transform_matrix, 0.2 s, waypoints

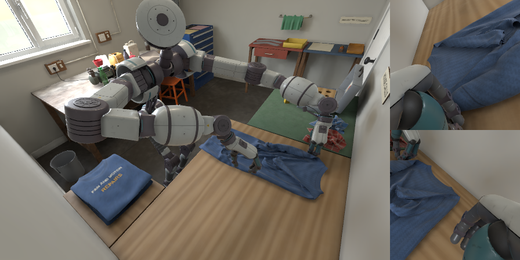R 735 -193 130, 0 0 -100, 97 26 0, 46, tips 21 24 153, 30 91 154, 6 91 154. L 961 197 20, -2 5 -100, -28 96 5, 0, tips 21 -50 153, 30 -66 154, 6 -68 154. Base. Camera 928 -726 797, -51 59 -63, 79 60 -8
right matrix: -0.258 0.966 -0.001 0.735 0.966 0.258 0.003 -0.193 0.003 0.000 -1.000 0.130; gripper: 0.046; thumb: 0.021 0.024 0.153; index: 0.030 0.091 0.154; middle: 0.006 0.091 0.154
left matrix: -0.960 -0.279 -0.018 0.961 -0.279 0.959 0.051 0.197 0.003 0.054 -0.999 0.020; gripper: 0.000; thumb: 0.021 -0.050 0.153; index: 0.030 -0.066 0.154; middle: 0.006 -0.068 0.154
base: 0.000 0.000 0.000

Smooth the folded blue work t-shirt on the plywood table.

right gripper: 0.047; thumb: 0.021 0.025 0.153
left matrix: -0.960 -0.280 -0.016 0.962 -0.280 0.958 0.056 0.200 0.000 0.058 -0.998 0.027; thumb: 0.021 -0.048 0.153; index: 0.030 -0.067 0.154; middle: 0.006 -0.070 0.154
